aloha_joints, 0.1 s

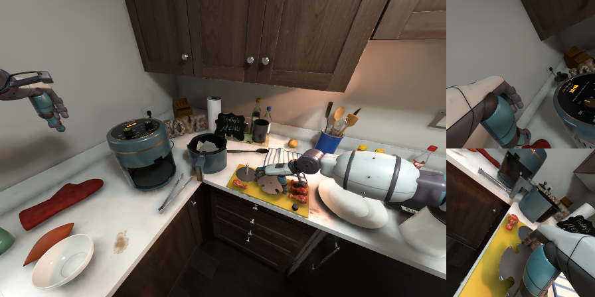R joints 84 63 -93 106 81 -36 -16, 651 -244 944, 10 -3 -99, 56 83 3, 119, tips 23 -16 150, 30 134 151, 5 137 151. L joints 15 108 4 120 62 -66 73, 599 549 1331, 22 13 -97, -82 -51 -25, 49, tips 22 -23 153, 30 -93 154, 6 -93 154. Torso joints 552. Base. Head 0 36. Camera 138 0 1547, 81 0 -59, 0 -100 0
[0.267, 1.892, 0.063, 2.087, 1.074, -1.153, 1.267, 0.42, 0.022, -0.023, 0.153, 0.030, -0.093, 0.154, 0.006, -0.093, 0.154, 1.458, 1.094, -1.623, 1.845, 1.421, -0.621, -0.271, 1.00, 0.023, -0.016, 0.150, 0.030, 0.134, 0.151, 0.005, 0.137, 0.151, 0.552, 0.000, 0.000, 0.000, 0.001, 0.628]

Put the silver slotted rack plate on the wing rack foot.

[0.272, 1.892, 0.063, 2.088, 1.075, -1.155, 1.266, 0.41, 0.022, -0.023, 0.153, 0.030, -0.093, 0.154, 0.006, -0.093, 0.155, 1.459, 1.108, -1.630, 1.886, 1.376, -0.617, -0.223, 0.98, 0.021, -0.009, 0.151, 0.030, 0.126, 0.154, 0.006, 0.131, 0.152, 0.551, 0.000, 0.000, 0.000, 0.000, 0.628]
